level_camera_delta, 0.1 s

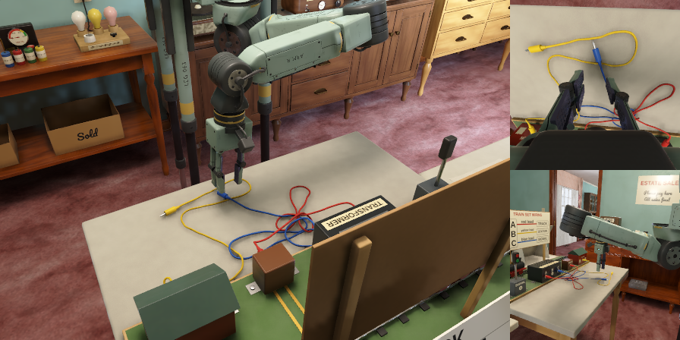R -64 571 713, -6 100 -6, 86 8 51, 38. Base. Camera 650, 0 61 79, 100 1 0

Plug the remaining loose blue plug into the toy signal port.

R495506513514471503500 B500500500
